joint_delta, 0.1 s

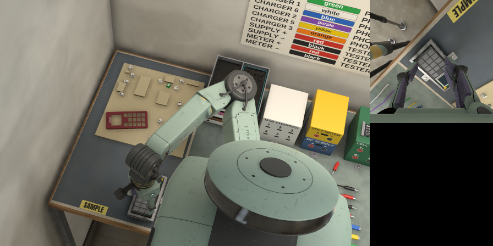R joints -13 96 -71 141 -72 97 20, 255 286 50, 0 0 -100, 69 73 0, 62. Torso joints 576. Base. Camera -330 93 1525, 50 9 -86, 26 -97 5

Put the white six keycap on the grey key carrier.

R505498499501498501276500 T501
